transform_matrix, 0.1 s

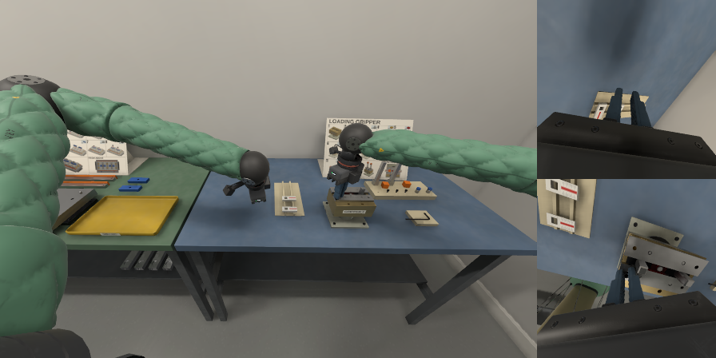R 678 -113 129, 0 0 -100, 67 -74 0, 8. L 627 174 114, 49 11 -87, 79 38 49, 15. Base. Camera 148 20 543, 79 19 -58, 23 -97 0
right matrix: 0.739 0.673 0.002 0.678 0.673 -0.739 -0.001 -0.113 0.001 0.002 -1.000 0.129; gripper: 0.008
left matrix: -0.381 0.786 0.487 0.627 0.920 0.376 0.112 0.174 -0.095 0.491 -0.866 0.114; gripper: 0.015
base: 0.000 0.000 0.000

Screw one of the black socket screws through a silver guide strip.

right matrix: 0.962 0.273 0.000 0.678 0.273 -0.962 -0.003 -0.113 0.000 0.003 -1.000 0.127; gripper: 0.000
left matrix: -0.381 0.785 0.488 0.627 0.920 0.376 0.113 0.174 -0.095 0.492 -0.866 0.114
